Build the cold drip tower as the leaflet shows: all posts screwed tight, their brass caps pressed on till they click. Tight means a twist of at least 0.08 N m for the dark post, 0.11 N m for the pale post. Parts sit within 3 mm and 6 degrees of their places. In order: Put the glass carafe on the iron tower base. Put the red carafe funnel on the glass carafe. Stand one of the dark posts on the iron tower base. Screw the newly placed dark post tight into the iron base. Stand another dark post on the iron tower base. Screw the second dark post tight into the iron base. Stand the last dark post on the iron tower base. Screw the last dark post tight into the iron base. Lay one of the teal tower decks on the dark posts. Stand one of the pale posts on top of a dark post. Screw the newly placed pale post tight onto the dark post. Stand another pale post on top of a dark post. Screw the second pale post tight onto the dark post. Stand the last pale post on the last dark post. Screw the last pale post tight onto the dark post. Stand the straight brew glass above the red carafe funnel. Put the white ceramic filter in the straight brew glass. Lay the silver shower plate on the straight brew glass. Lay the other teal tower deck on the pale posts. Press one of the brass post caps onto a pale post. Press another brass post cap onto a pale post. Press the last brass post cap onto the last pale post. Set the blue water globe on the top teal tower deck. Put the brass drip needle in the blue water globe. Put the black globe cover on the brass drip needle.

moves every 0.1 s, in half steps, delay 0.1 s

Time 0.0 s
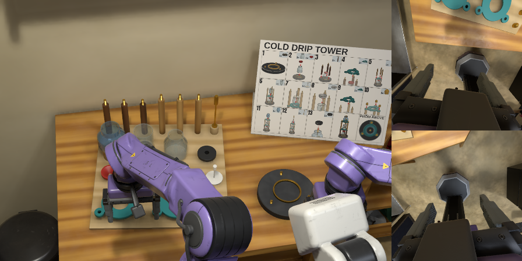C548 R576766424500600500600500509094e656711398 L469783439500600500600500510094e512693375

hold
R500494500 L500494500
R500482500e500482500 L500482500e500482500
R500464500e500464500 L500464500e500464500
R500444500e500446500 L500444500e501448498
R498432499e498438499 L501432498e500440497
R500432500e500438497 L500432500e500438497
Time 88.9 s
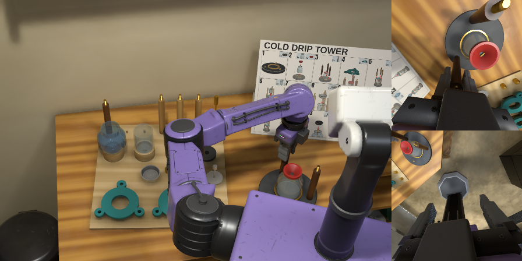C548 R610745446500600500596500472094e675690393 L570817516500600500445500416027e497756474

L500500500500328500500
L500500500498328499500e498480503
L500498500500328500500
L500498500501328498500e499480504
L498500499500328500500
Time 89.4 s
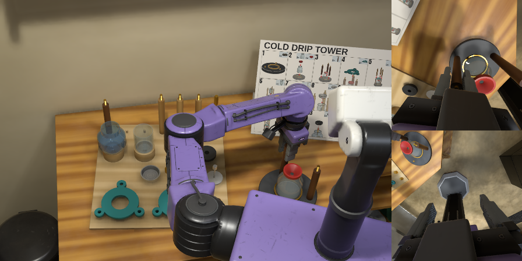C548 R610745446500600500596500472094e675690393 L570817516500600500542500409027e497752475

L498500499501328498500e498480503
L500500500501328498500
L500500500501326498500e500480503
L500500500501326498500
L500500500500330497500e500478503
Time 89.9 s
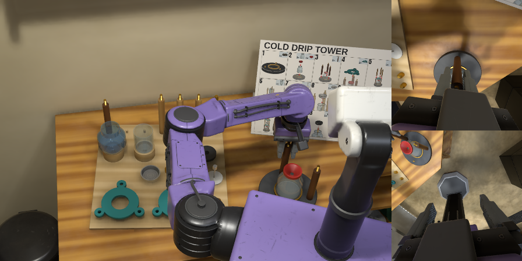C548 R610745446500600500596500472094e675690393 L570817516500600501600500509027e497748476

L500498500500352500500
L500498500500386500486
L500498500500448500500e500492500
L500500500500512500500
L498500499500576500500e492516497
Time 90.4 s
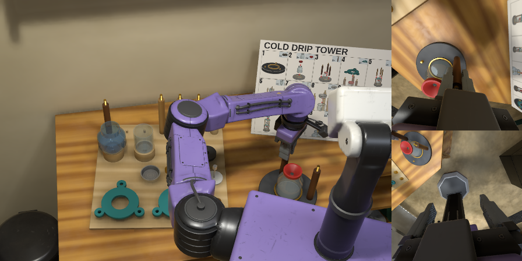C548 R610745446500600500596500472094e675691393 L570817516499600500556500583019e498744477

L498500499500624500500e497526498
L498500499500652500490
L498500499500666500500e495528496
L498500499499670502500
L498500499499672502500e497526495
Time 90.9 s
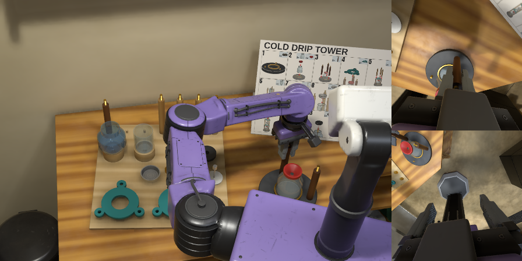C548 R610745446500600500596500472094e675690393 L570817516500600501596500528019e497747476

L498500499499672502500e501528496
L498500499499672502500
L498500499499672502500e499524494
L498500499499672502500e504526495
L498500499500672503500
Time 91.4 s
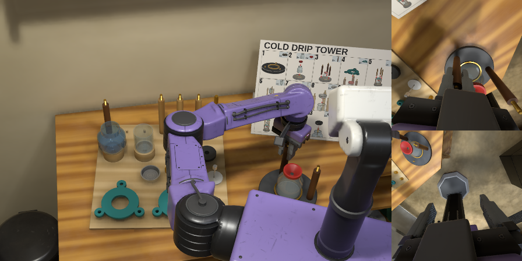C548 R610745446500600500596500472094e675690393 L570817516501600500567500426019e496752475

L498500499500672503500e504524495
L498500499500672503500
L497500500500674503500e504520495
L497500500500674503500e505524494
L497500500500674503500
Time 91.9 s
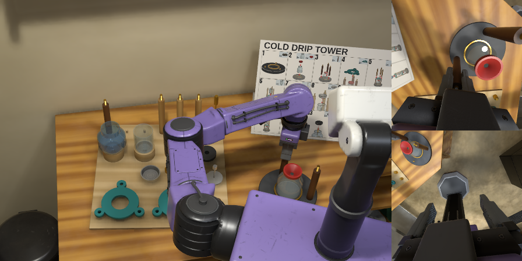C548 R610745446500600500596500472094e675690393 L570817516501600500463500407019e497756474

L497500500502672501500e501522493
L497500500502672501500
L497500500502672501500e502520494
L497500500502672501500
L497500500502672501500e505522494
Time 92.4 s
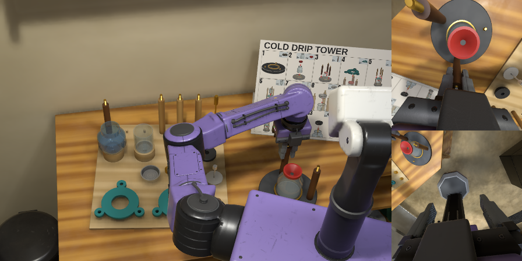C548 R610745446500600500596500472094e675690393 L570817516500600500402500482019e497760473

L499500502502668501500
L499500502502648501500e505520494
L500500500502620501500
L500500500502578501500
hold
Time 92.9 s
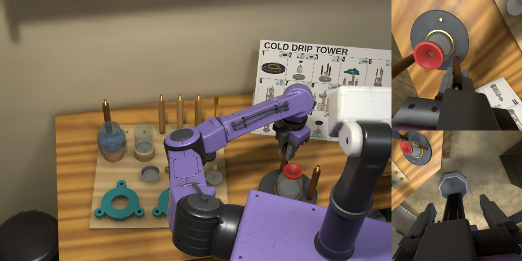C548 R610745446500600500596500472094e675690393 L570817516500600500437500578019e498763472

L498500499500518500500
hold
hold
hold
L500500500500476500510
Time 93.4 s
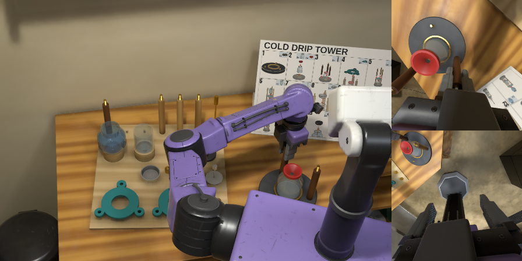C548 R610745446500600500596500472094e675690393 L570817516500600500459500591019e498764472

L500500500500446500508e500498500
L500500500500402500500
L500498500500368500500e498490503
L500498500502346501500
L500498500502334501500e495484503
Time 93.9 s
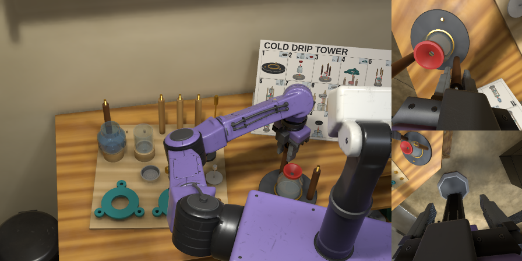C548 R610745446500600500596500472094e675690393 L570817516500600500428500569027e498762473

L500500500500330500500
L500500500501328498500e496484505
L500500500501328498500
L500500500500328500500e498486503
L500498500500328500500
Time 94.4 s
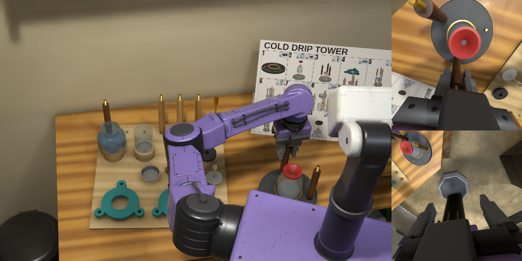C548 R610745446500600500596500472094e675690393 L570817516500600500405500468027e497759474

L500500500500328500500e499482504
L500500500500328500500e499482504
L500500500501328498500
L498500499500328500500e499480504
L500498500500328500500
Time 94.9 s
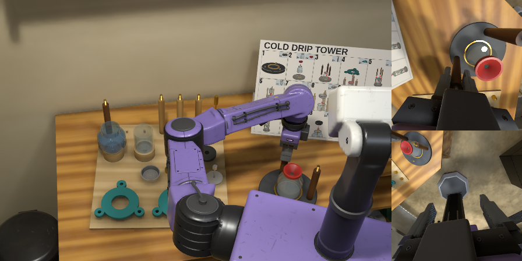C548 R610745446500600500596500472094e675690393 L570817516500600500487500401027e497755475

L498500499500328500500e498480503
L500498500501326498500
L500500500501326498500e498482503
L500498500501326498500
L500500500500328500500e505480504
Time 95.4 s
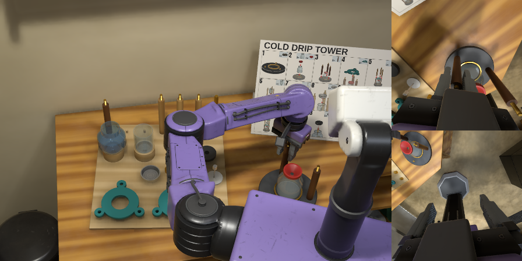C548 R610746446500600500596500472094e675690393 L570817516500600500577501436027e497751476

L500500500498328499500
L500500500500328500500e505476504
L500500500501332498500
L500500500501352498500e499484502
L500498500501386498486
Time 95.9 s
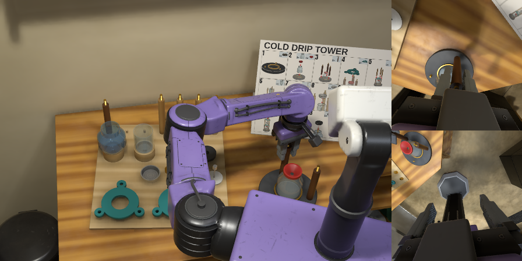C548 R610746446500600500596500472094e675690393 L570817516499600500586500551027e498746476

L500498500500448500500
L500500500500510500500
L498500499500576500500e498514499
L498500499500624500500
L498500499500652500490e497528498
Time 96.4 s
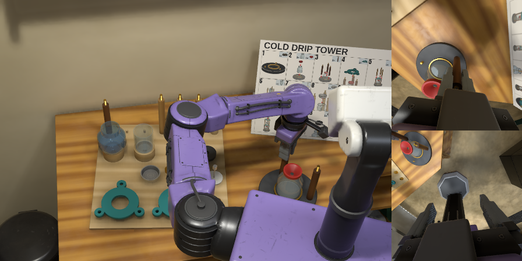C548 R610745446500600500596500472094e675690393 L570817516500600500565500576019e498745477

L498500499499666502500
L498500499499670502500e498528496
L498500499499672502500
L498500499499672502500e499528494
L498500499499672502500
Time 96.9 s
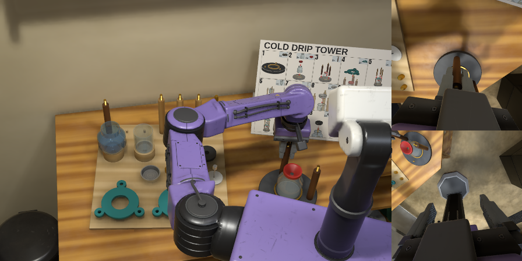C548 R610746446500600500596500472094e675690393 L570817516500600501599500484019e497749476

L498500499499672502500e502528494
L498500499500672503500
L498500499500674503500e502526494
L498500499500674503500
L497500500500672503500e504524495
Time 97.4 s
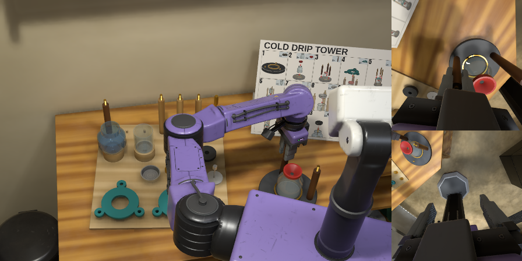C548 R610746446500600500596500472094e675690393 L570818516501600500528500404019e497754475

L497500500500672503500
L497500500500672503500e501522493
L497500500502672501500
L497500500502672501500e501522493
L497500500502672501500e505524494
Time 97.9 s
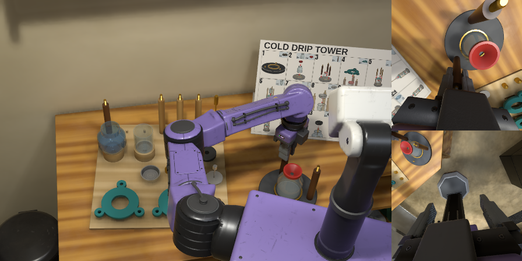C548 R610745446500600500596500472094e675690393 L570818516500600500434500425019e497758474

L497500500502672501500
L497500500502674501500e505522494
L499500502502674501500
L499500502502668501500e505518494
L499500502502648501500
